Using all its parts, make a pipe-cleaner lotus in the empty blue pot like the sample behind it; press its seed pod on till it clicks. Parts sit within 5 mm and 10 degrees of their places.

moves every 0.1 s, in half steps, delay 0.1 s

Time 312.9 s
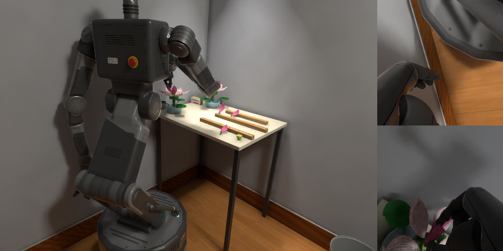C521 R471574623514598511442499582015t515526624i515566625m507545562r490543555l478542550e531559550 L361709510466574441475433430096t515512623i521394624m504394625r487393622l472396602e365579522

hold
R501504502499498498500
R501510502
R500510500500500497500
R500510500
R500506500502500499500
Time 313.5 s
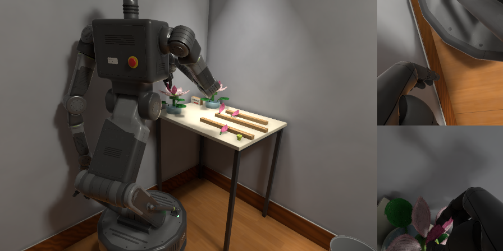C521 R471576623515598511442500581015t515526624i515566625m507545562r490543555l478542550e531559550 L361709510466574441475433430096t515512623i521394624m504394625r487393622l472396602e365579522

hold
R504500502
hold
hold
hold
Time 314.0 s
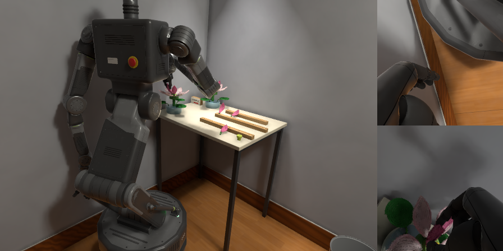C521 R471576623515598512442500581015t515526624i515566625m507545562r490543555l478542550e530560550 L361709510466574441475433430096t515512623i521394624m504394625r487393622l472396602e365579522

Rt500510497i502491498
Rt500504499i501497499
Rt500499500i500501500
Rt500498500
Rt500498500i499501500
Rt500498500i500502500
